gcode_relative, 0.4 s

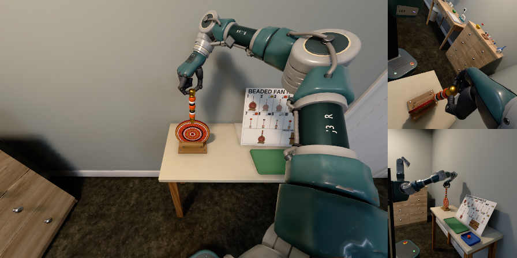R 561 -230 314, -3 -1 -100, -18 98 -1, 11, tips 16 28 106, 18 65 107, 7 44 68, -10 40 60, -21 40 55. Base. Head -25 42. Camera 130 -39 555, 67 -31 -67, -42 -91 0

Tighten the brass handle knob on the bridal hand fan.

G91 G1 X-0.1 Y-2.2 Z-0.5 A-0.9 B-0.7 C-42.7 S0.0
M100 (middle) 0.0 0.0 -2.3
M100 (ring) 0.1 0.4 -1.5
M100 (little) -0.1 0.6 -1.0
